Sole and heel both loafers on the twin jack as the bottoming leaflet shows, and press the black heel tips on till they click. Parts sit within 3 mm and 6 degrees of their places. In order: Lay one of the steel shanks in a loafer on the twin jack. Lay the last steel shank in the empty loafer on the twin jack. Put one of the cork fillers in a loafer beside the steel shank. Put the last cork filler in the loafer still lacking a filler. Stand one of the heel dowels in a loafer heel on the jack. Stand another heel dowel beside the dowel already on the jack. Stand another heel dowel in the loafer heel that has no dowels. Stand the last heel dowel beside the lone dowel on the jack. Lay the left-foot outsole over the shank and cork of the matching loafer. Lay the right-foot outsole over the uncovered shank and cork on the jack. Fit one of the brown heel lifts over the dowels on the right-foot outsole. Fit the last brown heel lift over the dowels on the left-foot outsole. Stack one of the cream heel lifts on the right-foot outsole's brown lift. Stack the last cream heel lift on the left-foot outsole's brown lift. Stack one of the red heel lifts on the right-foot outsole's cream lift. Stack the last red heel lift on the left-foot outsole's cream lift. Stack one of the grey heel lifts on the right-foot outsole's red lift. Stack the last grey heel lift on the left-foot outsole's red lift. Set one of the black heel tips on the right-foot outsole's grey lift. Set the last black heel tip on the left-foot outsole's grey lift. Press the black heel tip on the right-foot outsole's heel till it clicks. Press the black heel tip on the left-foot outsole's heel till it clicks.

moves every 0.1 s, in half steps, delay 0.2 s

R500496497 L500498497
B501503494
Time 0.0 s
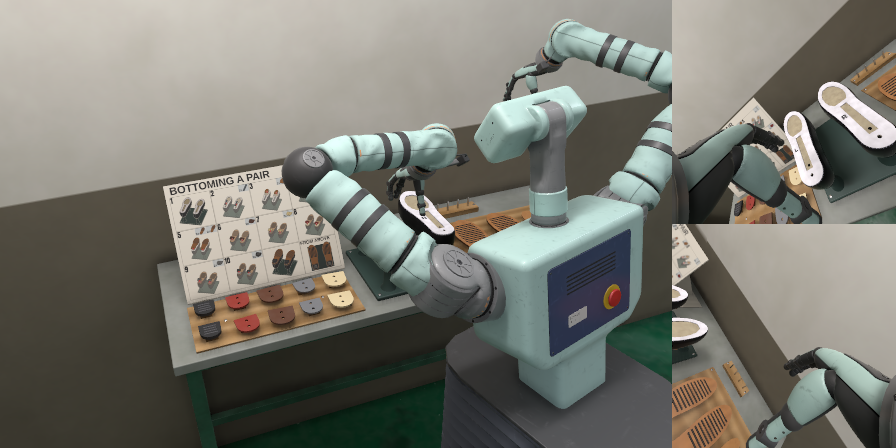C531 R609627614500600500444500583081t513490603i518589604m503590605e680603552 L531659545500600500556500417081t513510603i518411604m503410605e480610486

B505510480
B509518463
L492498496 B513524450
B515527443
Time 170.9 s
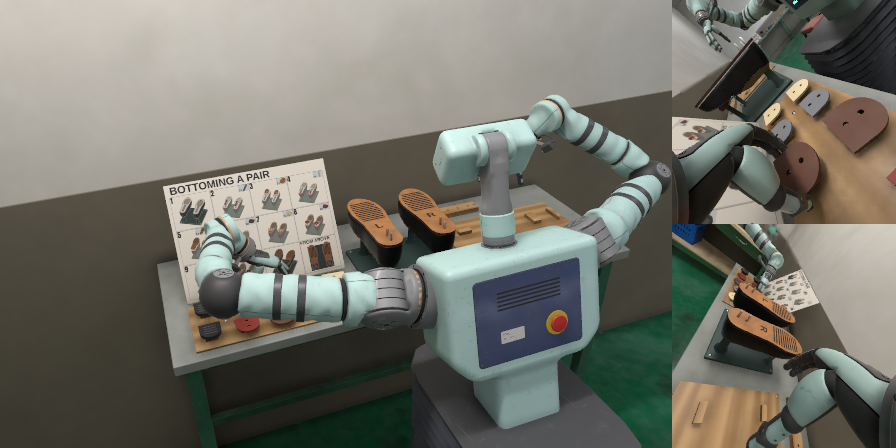C531 R595669590500600500403500525081t512490603i518588604m503589605e679661569 L449714548500600500408500462056t513496604i518428605m504427605e439662470

L578432514
L580434513
L578434511
L578434511
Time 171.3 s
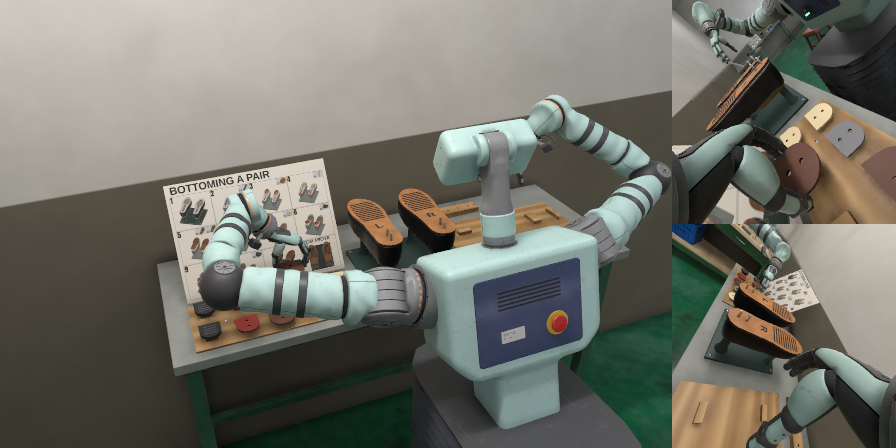C531 R595669590500600500403500525081t512490603i518588604m503589605e679661569 L466700551499600500407499463056t513496604i517428605m503427605e439660473

L578436511500502497500
L580438513
L582442516
L588452514
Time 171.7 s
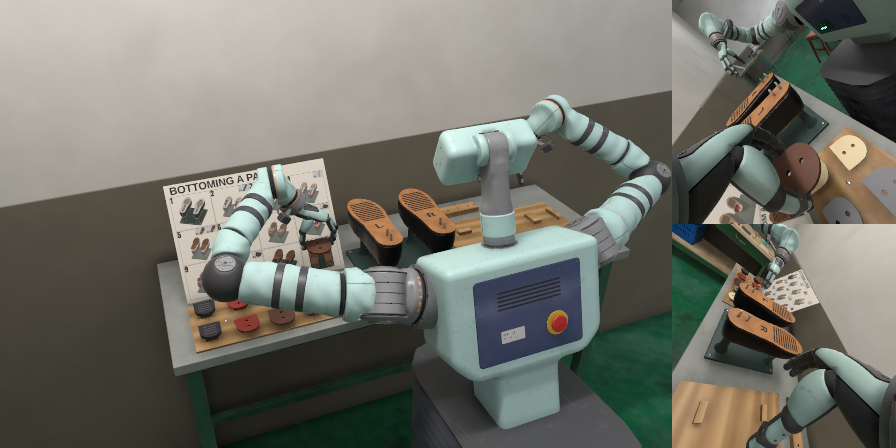C531 R595669590500600500403500525081t512490603i518588604m503589605e679661569 L483686554499600500407499463056t513496604i517428605m503427605e439661483

L594464514
L597476515
L598488516502502499500
L599494518
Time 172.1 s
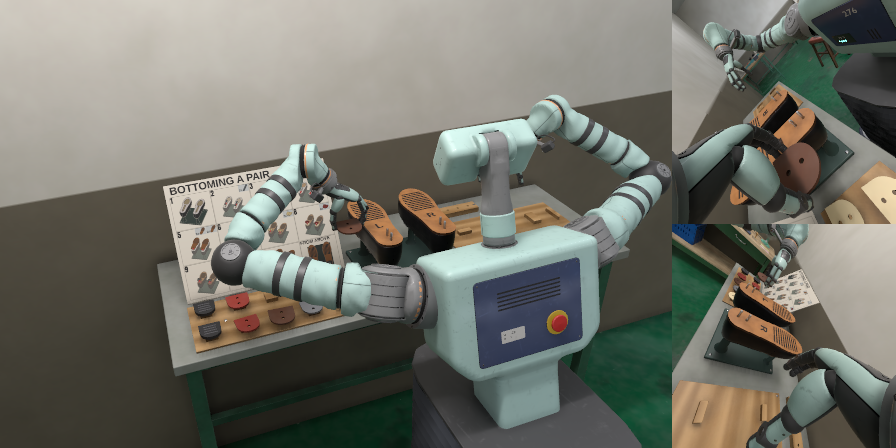C531 R595669590500600500403500525081t512490603i518588604m503589605e679661569 L502677557499600500407499463056t513496604i517428605m503427605e442662500

L601498516
L599498515500502497500
L599498515
L599498518
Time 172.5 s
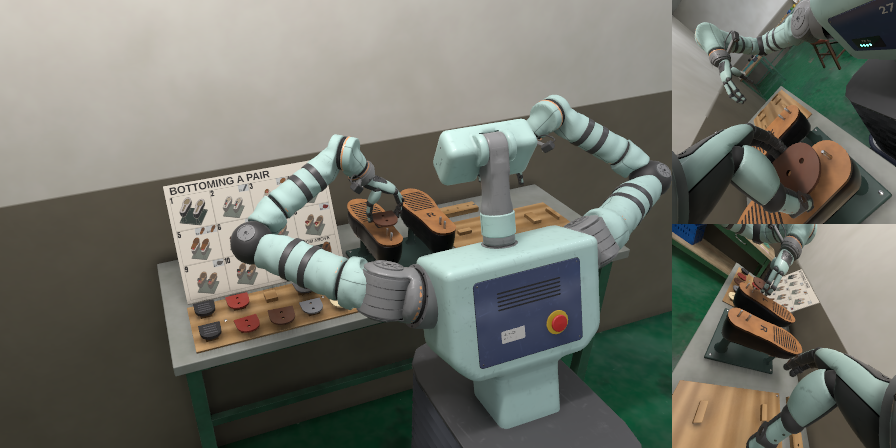C531 R595669590500600500403500525081t512490603i518588604m503589605e679661569 L524676561499600499407499464056t513496604i517428605m503427605e451662518

L596500517
L585500513
L570500510502502499500
L546508506
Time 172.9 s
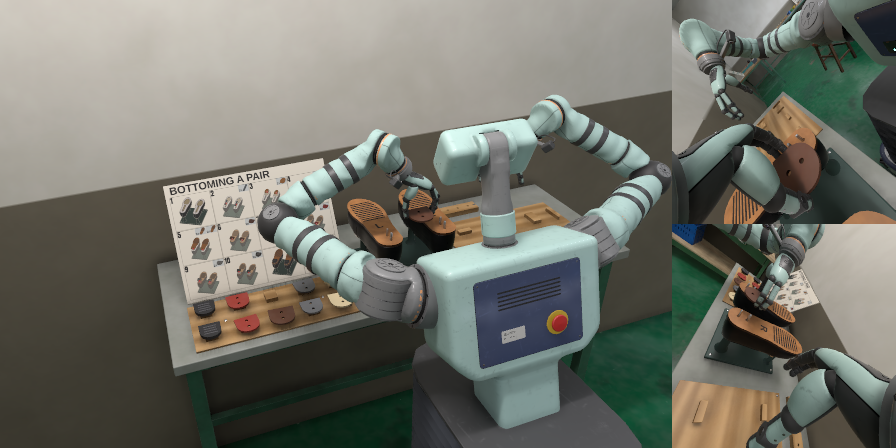C531 R595669590500600500403500525081t512490603i518588604m503589605e679661569 L546676565499600499406499465056t513496604i517428605m503427605e464660533

L523514502
hold
L499502498
L499498498
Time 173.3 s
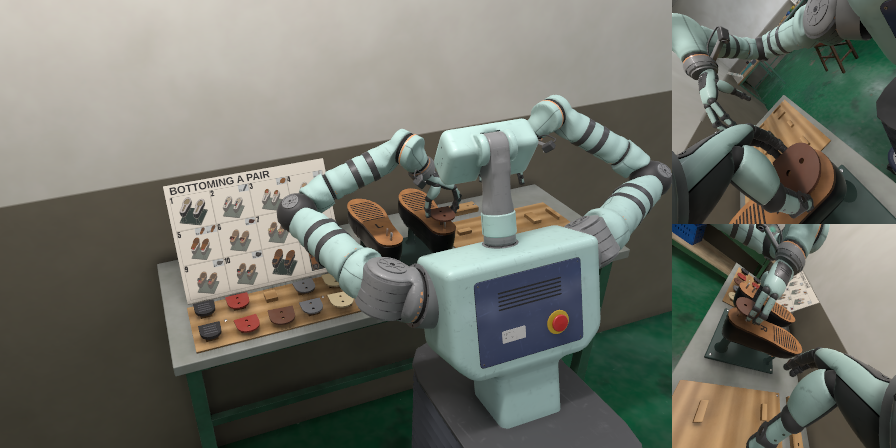C531 R595669590500600500403500525081t512490603i518588604m503589605e679661569 L555678567499600499406499466056t513496604i517428605m503427605e469660537

hold
hold
hold
L497498497
L495498497
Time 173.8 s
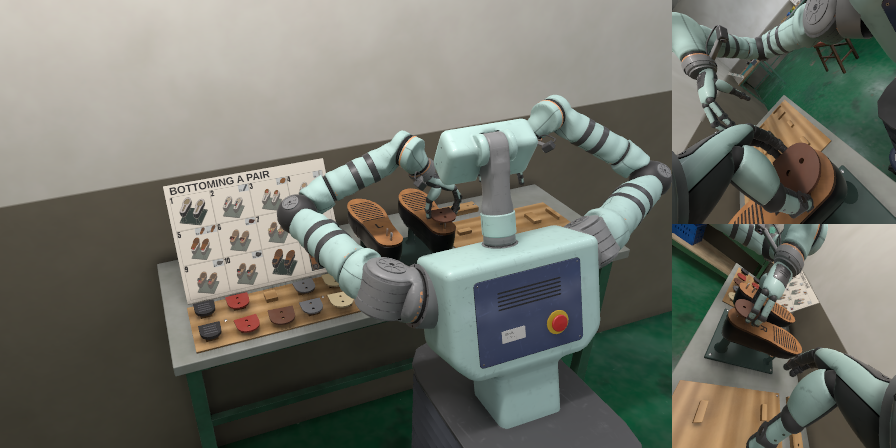C531 R595669590500600500403500525081t512490603i518588604m503589605e679661569 L555678567500600500406500466056t513496604i517428605m503427605e469661538

hold
hold
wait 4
L502502496500498500500
L503508497500496500500
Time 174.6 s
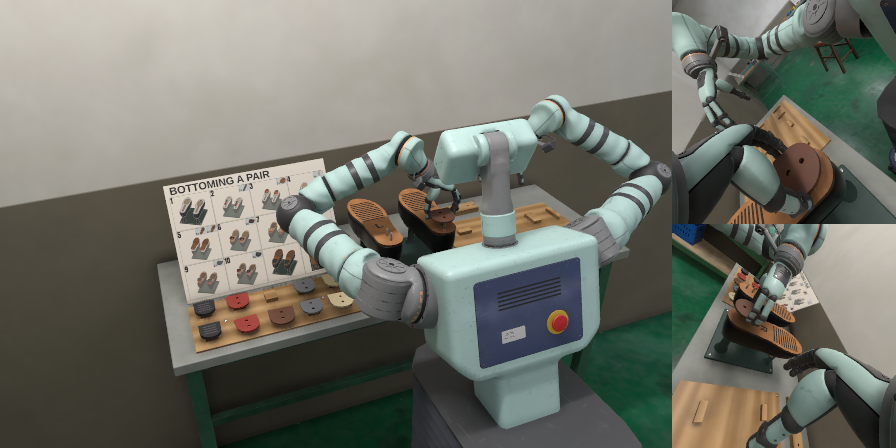C531 R595669590500600500403500525081t512490603i518588604m503589605e679661569 L554678567500600500406500466056t513496604i517428605m503427605e468661537

L502510499
L500508497
L499504496
hold
